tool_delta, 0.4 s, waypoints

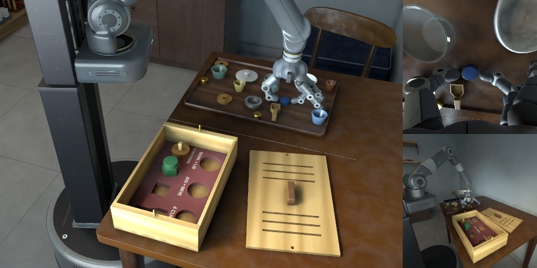R 300 924 1286, 0 100 0, 98 0 -21, 40, tips 0 -33 158, 30 124 157, 0 30 160, -30 125 157. Base. Camera 936, 0 64 77, 100 -1 0

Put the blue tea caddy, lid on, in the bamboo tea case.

R500500500500499500490t500505500i500499501m500495501r500500500 B500500500
